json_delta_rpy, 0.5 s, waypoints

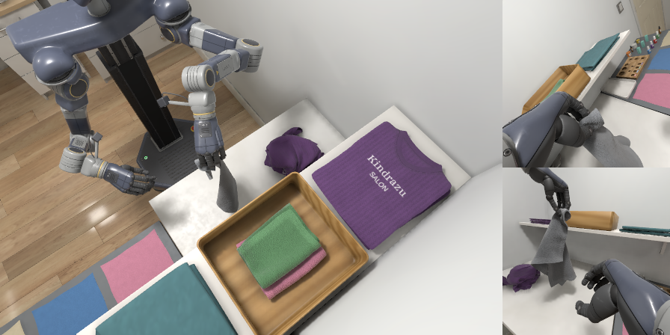R 451 -165 287, 17 65 -74, 93 15 34, 31, tips 15 24 124, 21 70 126, 4 70 125, -13 71 122, -27 73 109. L 590 15 452, 15 -8 -99, -87 47 -17, 4, tips 17 -40 123, 22 -58 125, 3 -59 126, -13 -54 120, -28 -54 109. Base. Camera 960 -88 1286, -30 21 -93, 58 81 0

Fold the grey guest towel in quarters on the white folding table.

{"right": {"position": {"x": 20.2, "y": 18.8, "z": 0.6}, "rotation": {"roll": 9.8, "pitch": 4.4, "yaw": -3.7}, "thumb": {"thumb_x": 0.2, "thumb_y": 0.4, "thumb_z": 0.0}, "index": {"index_x": 0.0, "index_y": 0.1, "index_z": 0.0}, "middle": {"middle_x": 0.0, "middle_y": 0.2, "middle_z": 0.0}, "ring": {"ring_x": 0.0, "ring_y": -0.2, "ring_z": 0.0}, "little": {"little_x": 0.0, "little_y": 0.3, "little_z": 0.0}}, "left": {"position": {"x": 3.1, "y": -0.6, "z": 1.2}, "rotation": {"roll": -0.1, "pitch": -0.1, "yaw": -8.4}, "grip": 0.00, "thumb": {"thumb_x": 0.7, "thumb_y": -17.6, "thumb_z": -7.2}, "index": {"index_x": -1.1, "index_y": 10.5, "index_z": -4.3}, "middle": {"middle_x": 0.8, "middle_y": 7.0, "middle_z": -3.2}, "ring": {"ring_x": 0.1, "ring_y": 0.0, "ring_z": 0.2}, "little": {"little_x": 0.0, "little_y": -0.4, "little_z": 0.0}}, "base": {"forward": 0.2, "left": 0.0, "turn_left": 0.0}}
